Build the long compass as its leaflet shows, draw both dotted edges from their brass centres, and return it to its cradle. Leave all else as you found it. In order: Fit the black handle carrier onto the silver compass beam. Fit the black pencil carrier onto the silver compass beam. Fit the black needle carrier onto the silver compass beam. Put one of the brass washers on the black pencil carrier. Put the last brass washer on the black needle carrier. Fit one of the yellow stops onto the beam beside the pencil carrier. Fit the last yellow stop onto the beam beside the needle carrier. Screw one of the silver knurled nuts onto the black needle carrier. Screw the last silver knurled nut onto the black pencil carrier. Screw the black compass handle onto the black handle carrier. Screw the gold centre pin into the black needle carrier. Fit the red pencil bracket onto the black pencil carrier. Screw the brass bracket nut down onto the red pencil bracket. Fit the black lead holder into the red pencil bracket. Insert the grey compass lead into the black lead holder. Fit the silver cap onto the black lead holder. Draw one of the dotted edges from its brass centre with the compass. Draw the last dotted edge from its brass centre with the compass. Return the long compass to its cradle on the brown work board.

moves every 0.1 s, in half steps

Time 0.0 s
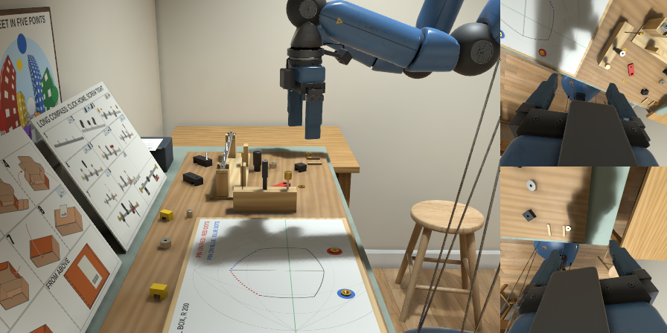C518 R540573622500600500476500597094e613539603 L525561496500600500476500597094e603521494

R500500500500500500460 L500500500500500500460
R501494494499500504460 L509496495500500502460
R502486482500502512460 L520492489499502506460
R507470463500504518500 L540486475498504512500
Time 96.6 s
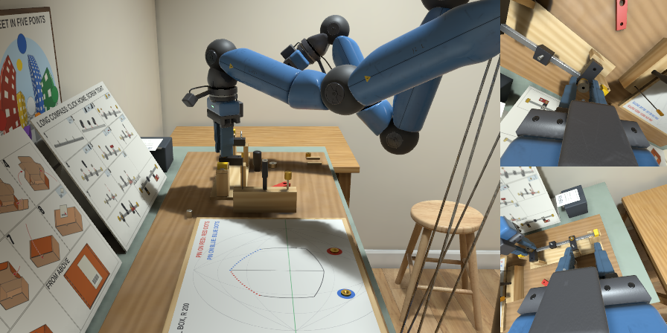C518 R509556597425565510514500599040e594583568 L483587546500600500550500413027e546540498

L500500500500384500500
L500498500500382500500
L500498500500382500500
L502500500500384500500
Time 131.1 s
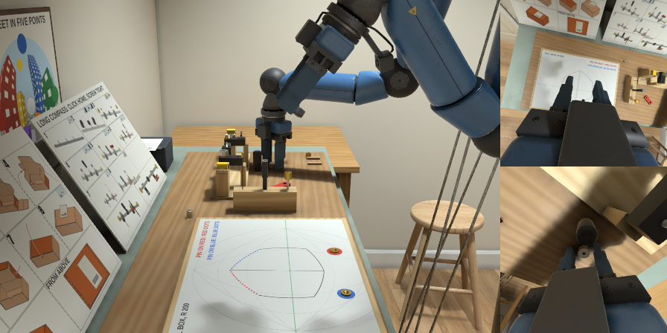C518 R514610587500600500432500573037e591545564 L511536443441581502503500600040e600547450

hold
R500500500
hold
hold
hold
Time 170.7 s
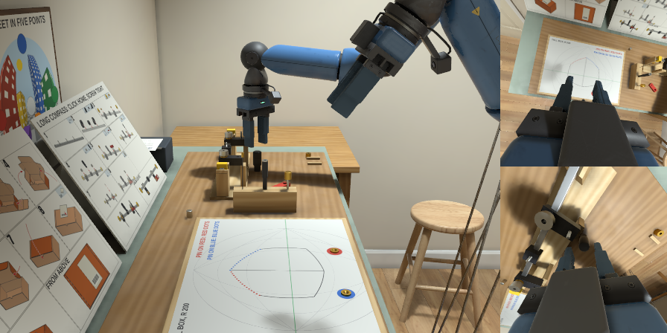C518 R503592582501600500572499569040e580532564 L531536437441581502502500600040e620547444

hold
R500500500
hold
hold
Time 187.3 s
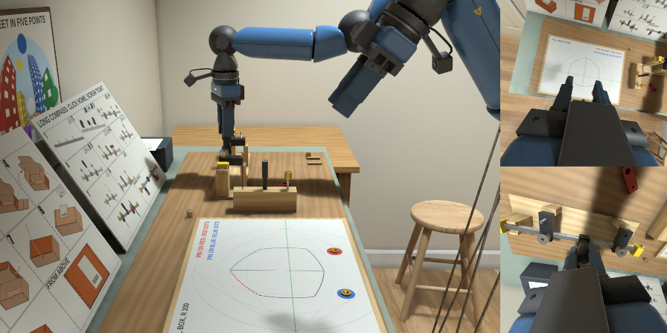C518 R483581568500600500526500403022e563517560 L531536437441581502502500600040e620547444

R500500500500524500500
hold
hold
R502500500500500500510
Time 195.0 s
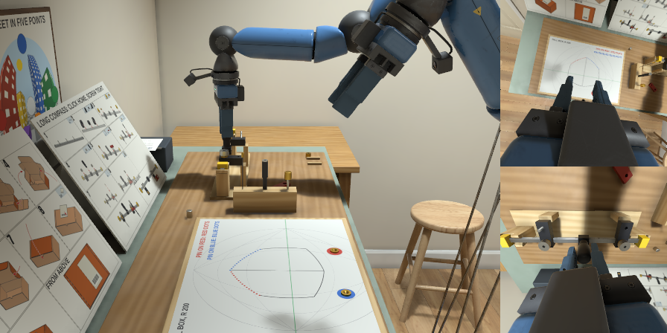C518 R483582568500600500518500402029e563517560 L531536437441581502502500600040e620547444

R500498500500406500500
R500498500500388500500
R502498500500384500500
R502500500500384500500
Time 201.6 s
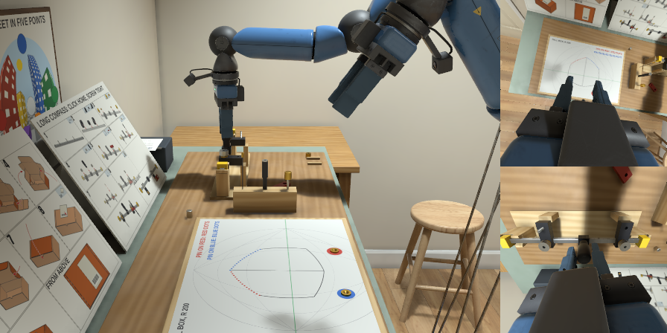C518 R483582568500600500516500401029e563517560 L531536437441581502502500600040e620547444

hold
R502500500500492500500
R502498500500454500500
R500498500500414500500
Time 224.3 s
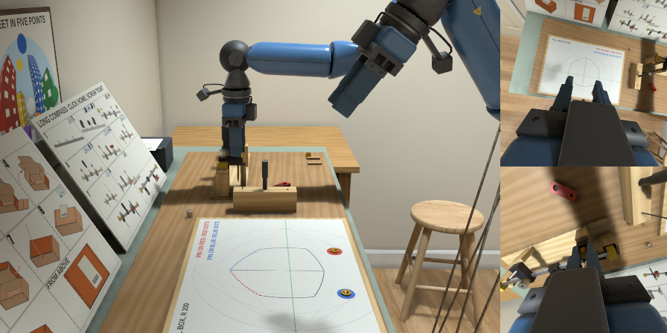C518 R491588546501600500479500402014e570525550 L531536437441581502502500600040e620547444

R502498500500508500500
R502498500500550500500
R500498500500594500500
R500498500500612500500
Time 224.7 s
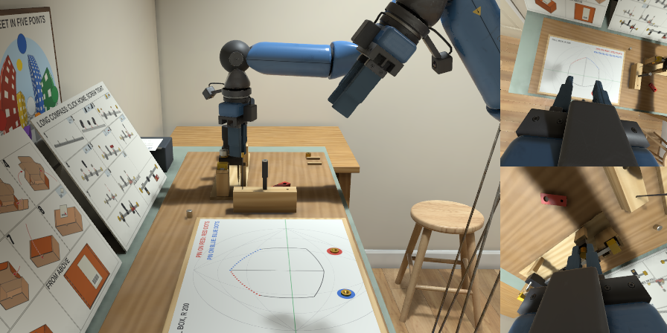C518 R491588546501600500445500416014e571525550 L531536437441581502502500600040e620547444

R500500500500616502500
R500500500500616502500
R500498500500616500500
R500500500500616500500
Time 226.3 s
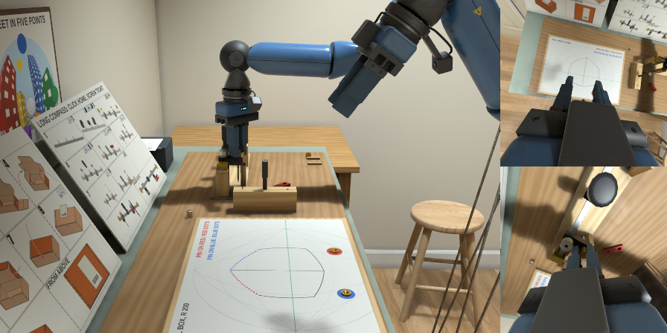C518 R491588546500600500583500555014e571525550 L531536437441581502502500600040e620547444

R500500500500616500500
R500500500500618500500
R500500500500616500500
R500500500500616500500
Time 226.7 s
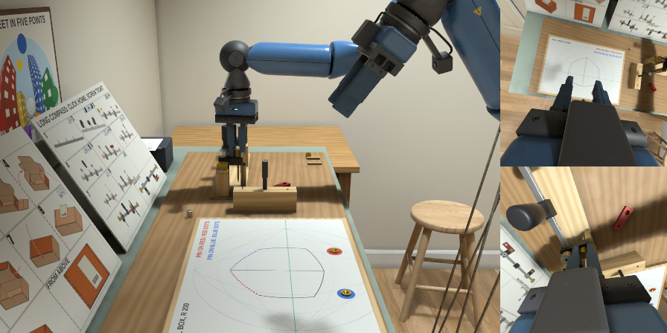C518 R491588546500600500596500470014e570525550 L531536437441581502502500600040e620547444

R502500500500618500500
R502500500500616500500
R500500500500608500500
R500500500500568500500
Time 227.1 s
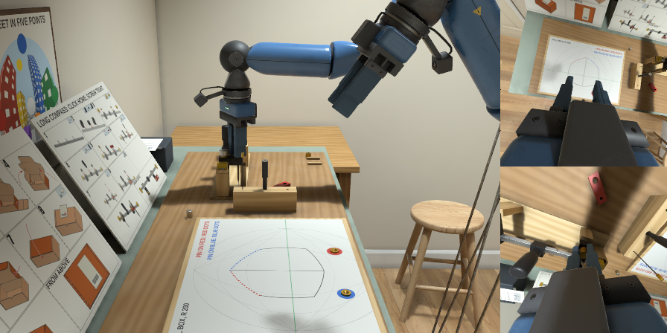C518 R491588546501600500539500408014e571525550 L531536437441581502502500600040e620547444

hold
R500500500500504500500
hold
hold
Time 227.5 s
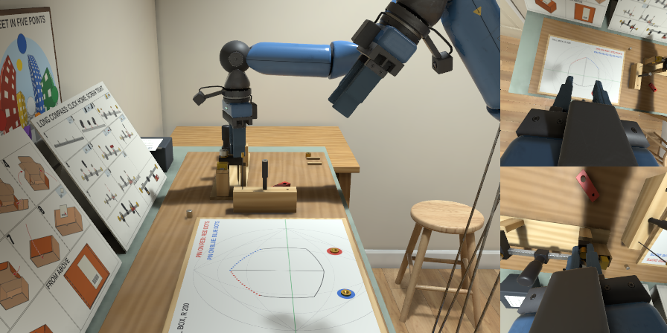C518 R491588546501600500529500404014e570525550 L531536437441581502502500600040e620547444

R500500500500498500510
R500500500500500500507
hold
hold
hold
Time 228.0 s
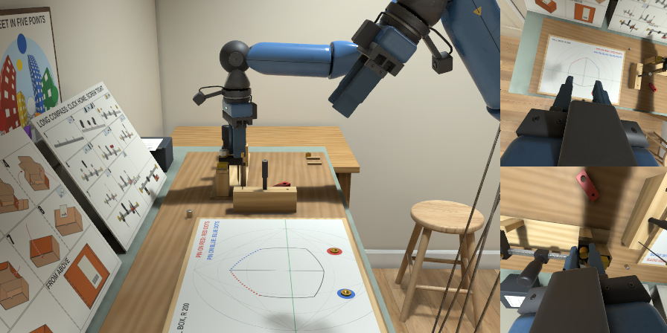C518 R491588546501600500529500404021e570525550 L531536437441581502502500600040e620547444

hold
R500496500
R502480500
R502466500500490500500
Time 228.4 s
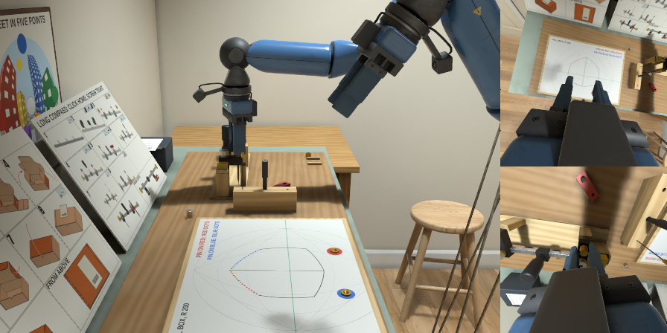C518 R491586546500600500530500405021e571525550 L531536437441581502502500600040e620547444

R500474500500450500500
R500490500500408500500
R500498500500388500500
R500500500500384500500
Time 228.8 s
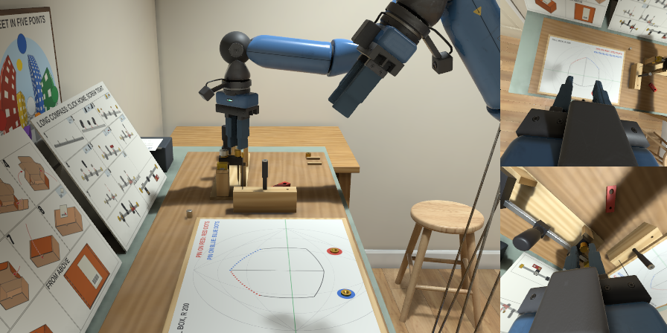C518 R491583546500600500584500446021e571525550 L531536437441581502502500600040e620547444

R500500500500384500500
R500500500500382500500
R500500500500382500500
R500500500500384500500
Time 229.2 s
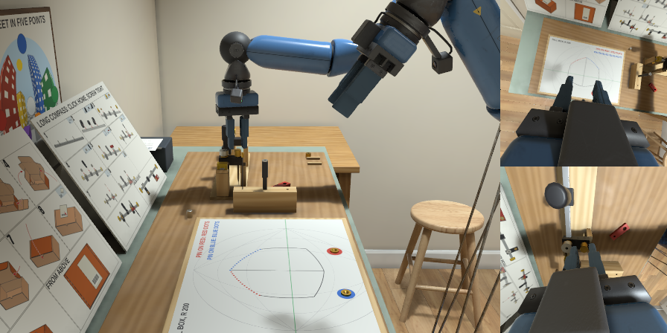C518 R491583546500600500595500531021e571525550 L531536437441581502502500600040e620547444

R502500500500384500500
R502500500500384500500
R500500500500384500500
R500498500500382500500
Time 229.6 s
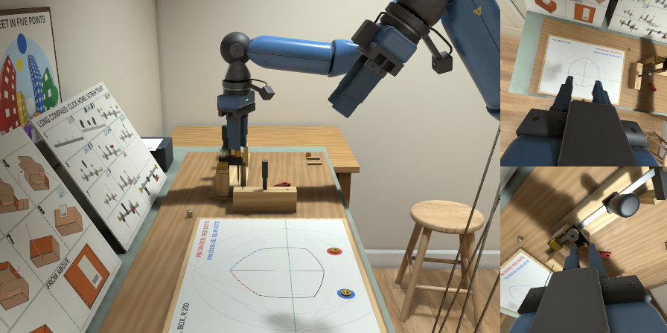C518 R491584546500600500536500593021e571525550 L531536437441581502502500600040e620547444

R500498500500382500500
R500500500500384500500
R500500500500384500500
R500500500500384500500
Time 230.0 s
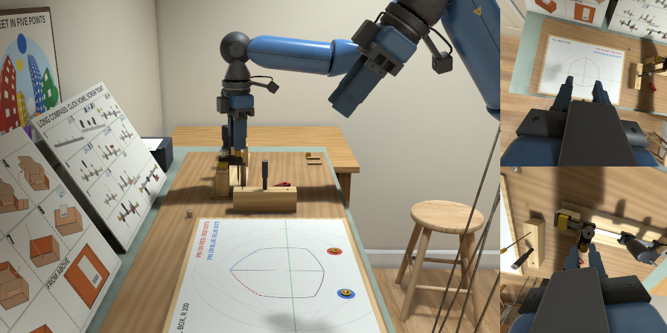C518 R491584546500600499450500587021e571525550 L531536437441581502502500600040e620547444

R502500500502384500500
R502498500502384500500
R500498498500384500500
R500500500500384500500
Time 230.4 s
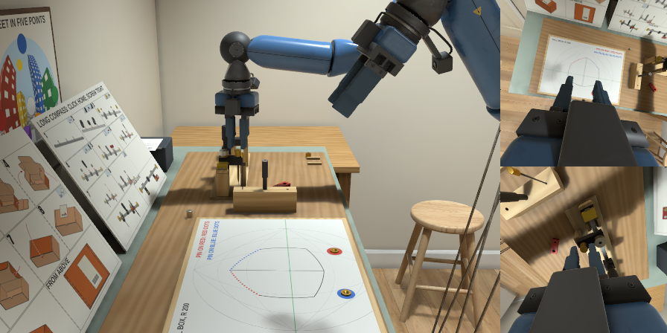C518 R491583546500600500401500517021e571525550 L531536437441581502502500600040e620547444

R500500500500382500500
R500500500500382500500
R500498500500384500500
R500498500500384500500
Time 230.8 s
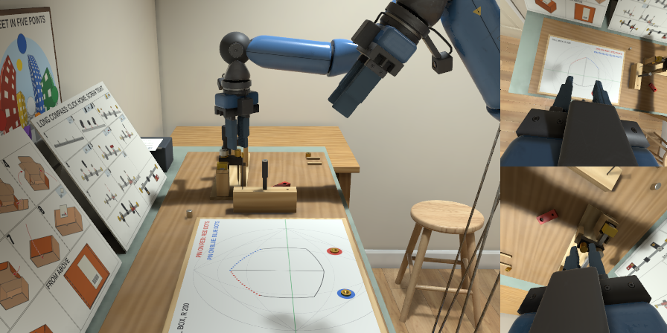C518 R491584546500600500425500434021e571525550 L531536437441581502502500600040e620547444

R500498500500384500500
R500502500500392500500
R502518500500432500500
R502532500500476500479
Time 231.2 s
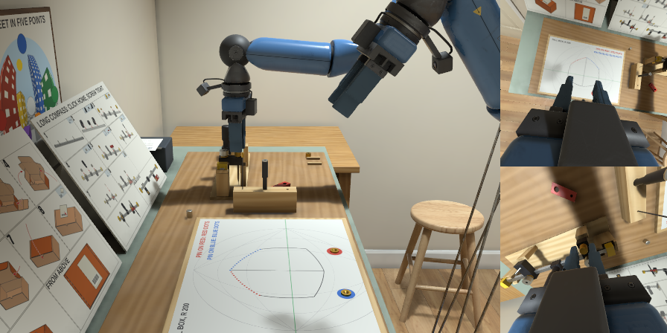C518 R491586546501600500479500402021e571525550 L531536437441581502502500600040e620547444

R500524500
R500508500
R500500500
hold
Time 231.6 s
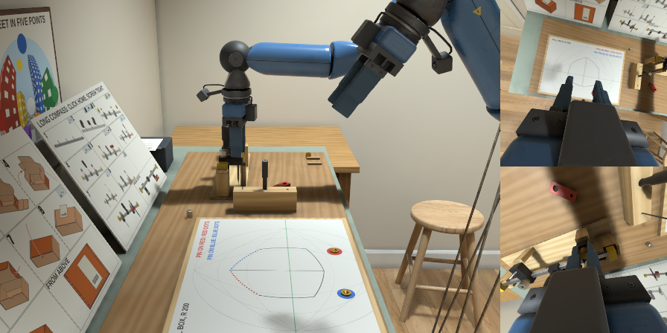C518 R491588546501600500479500402015e571525550 L531536437441581502502500600040e620547444

hold
R500498500500508500500
R500498500500550500500
R500498500500594502500
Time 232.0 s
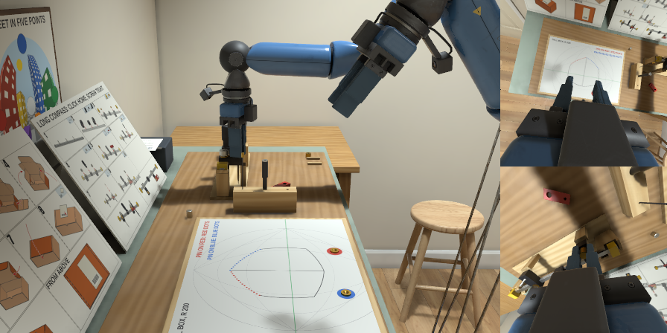C518 R491588546501600500454500411014e570525550 L531536437441581502502500600040e620547444

R500498500500612502500
R500498500500616500500
R500498500500616500500
R500498500500616500500
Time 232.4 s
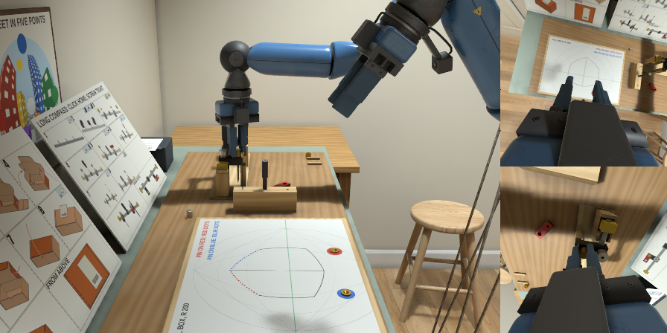C518 R491588546500600500402500478014e571525550 L531536437441581502502500600040e620547444

R500498500500616500500
R500498500500618500500
R500498500500618500500
R500498500500616500500
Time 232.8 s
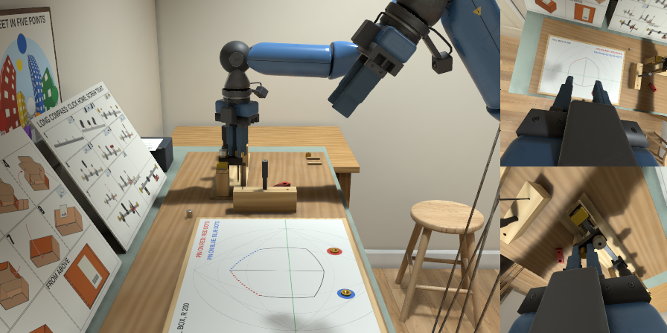C518 R491589546500600500422500562014e571525550 L531536437441581502502500600040e620547444

R500498500500616500500
R500498500500616500500
R502498500500616502500
R502498500500616502500
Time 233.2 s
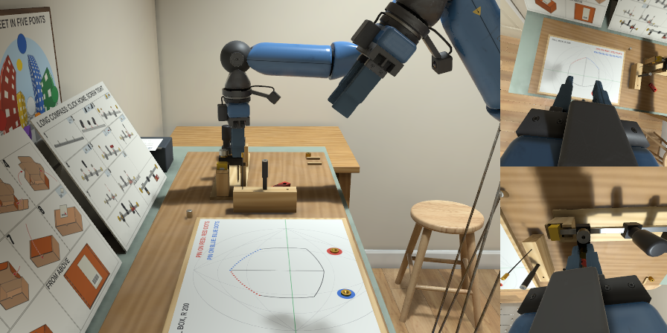C518 R491589546499600500498500600014e571525550 L531536437441581502502500600040e620547444

R500500500500616500500
R500498500500618500500
R500498500500618500500
R500498500500616500500
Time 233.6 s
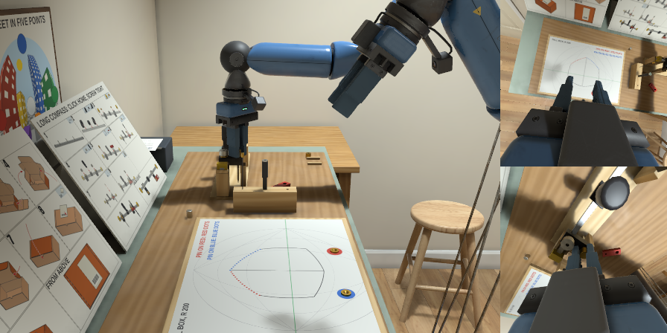C518 R491589546500600500577500564014e571525550 L531536437441581502502500600040e620547444

R500498500500616500500
R502498500500616500500
R502498500500616500500
R500498500500616500500
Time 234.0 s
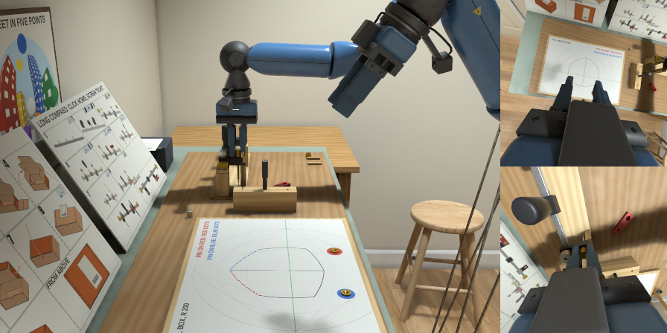C518 R491589546501600500598499481014e571525550 L531536437441581502502500600040e620547444

R500498500500618500500
R500500500500618500500
R500500500500616500500
R500498500500608500500
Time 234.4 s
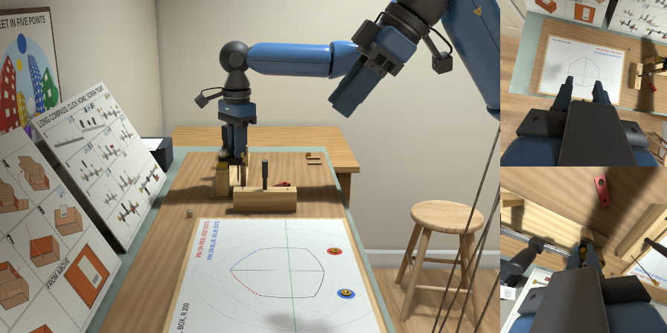C518 R491589546501600500548500412014e570525550 L531536437441581502502500600040e620547444

R500498500500568500500
hold
hold
R500500500500500502500
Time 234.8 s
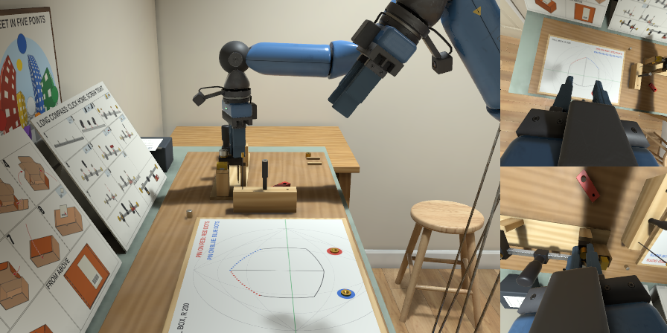C518 R491589546501600500530500405014e570525550 L531536437441581502502500600040e620547444

hold
hold
R500498500500500500510
R500498500500500500507
hold
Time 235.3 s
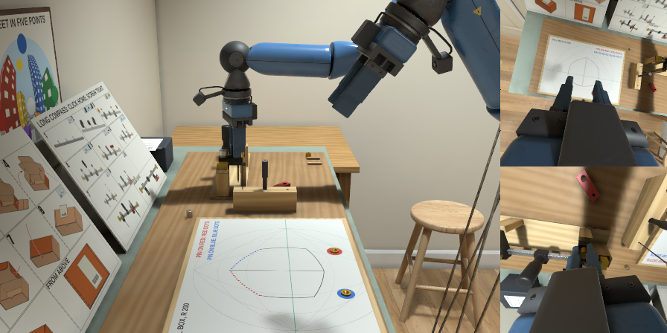C518 R491589546501600500530500405014e571525550 L531536437441581502502500600040e620547444

hold
hold
hold
R502498500
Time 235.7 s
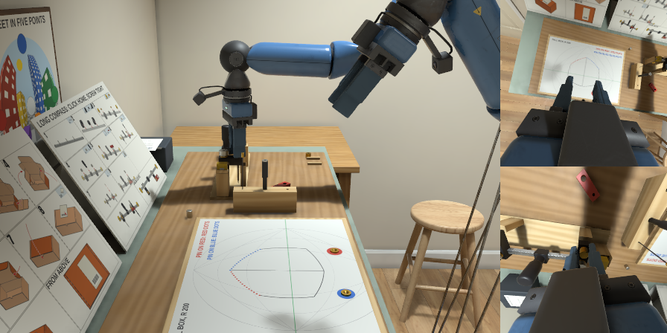C518 R491588546500600500530500405021e571525550 L531536437441581502502500600040e620547444

R502482500
R500466500500492500500
R500474500500452500500
R500492500500408500500
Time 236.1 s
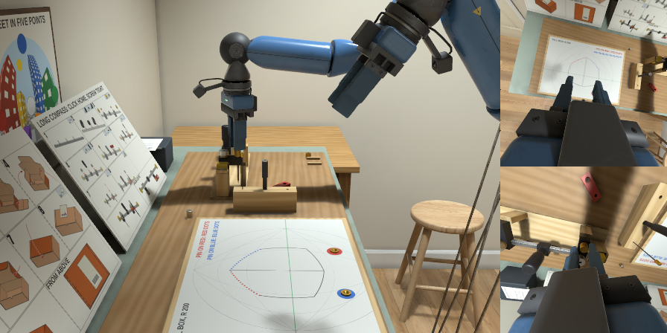C518 R491584546500600500544500410021e571525550 L531536437441581502502500600040e620547444

R500500500500388500500
R500500500500382500500
R500500500500382500500
R500500500500384500500
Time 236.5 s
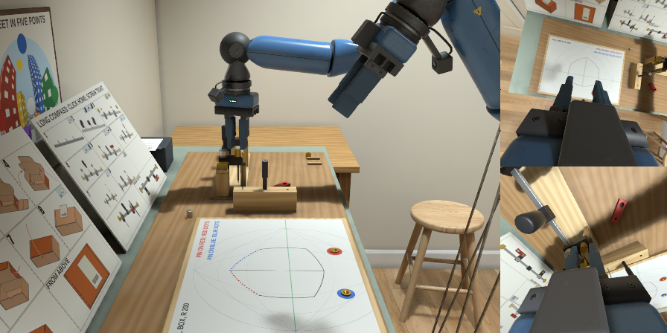C518 R491584546500600500597500477021e571525550 L531536437441581502502500600040e620547444

R502498500500384500500
R502498500500384500500
R500500500500384500500
R500500500500384500500
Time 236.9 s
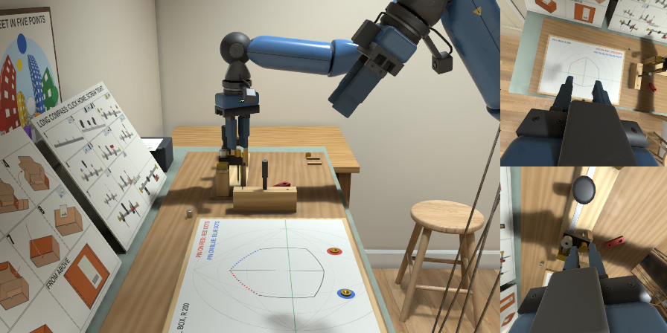C518 R491584546500600500580500560021e571525550 L531536437441581502502500600040e620547444

R500500500500384500500
R500500500500382500500
R500498500500382500500
R500498500500384500500
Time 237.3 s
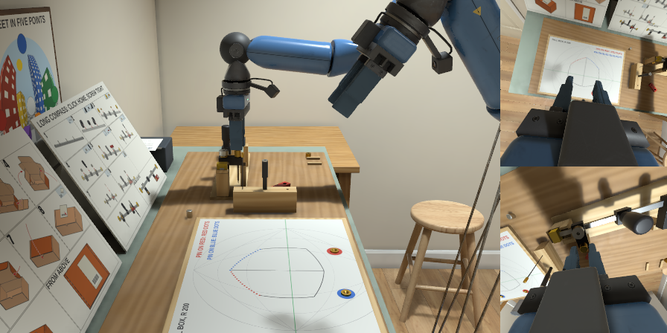C518 R491584546500600500503500600021e571525550 L531536437441581502502500600040e620547444

R500500500500384500500
R502500498500384500500
R500498498500384502500
R500498500500384502500
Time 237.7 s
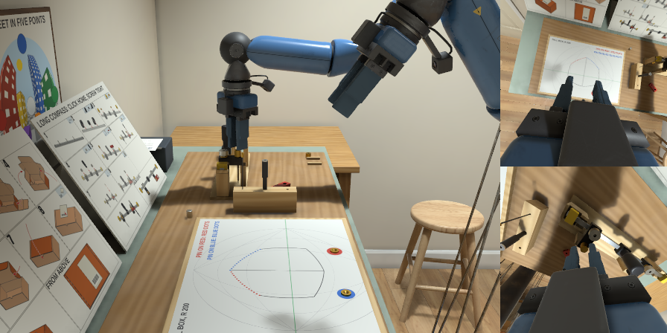C518 R491584546500600499425500566021e571525550 L531536437441581502502500600040e620547444

R502500502502384500500
R502500500502382500500
R500500498500382500500
R500500500500384500500
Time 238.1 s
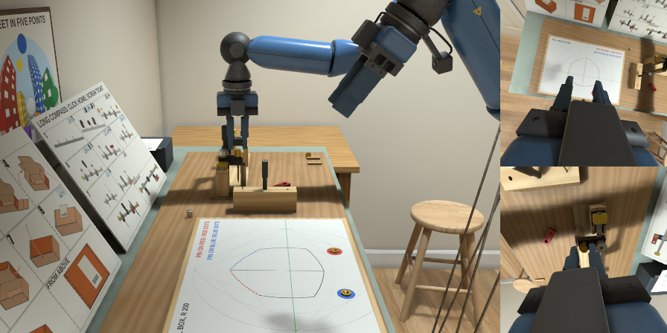C518 R491584546500600500401500483021e571525550 L531536437441581502502500600040e620547444

R500500500500384500500
R500498500500384500500
R500498500500384500500
R500502500500392500500
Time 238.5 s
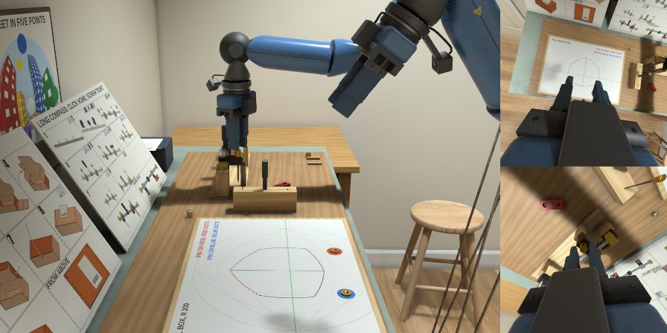C518 R491584546500600500451500413021e571525550 L531536437441581502502500600040e620547444

R500518500500432500500
R500532500500476500479
R502524500
hold
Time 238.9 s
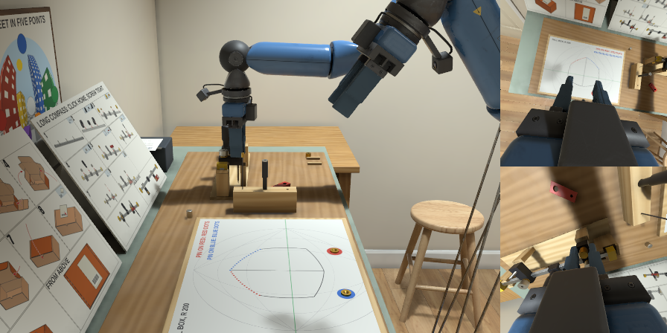C518 R491588546501600500479500402021e570525550 L531536437441581502502500600040e620547444

hold
hold
hold
R500500500500508500500
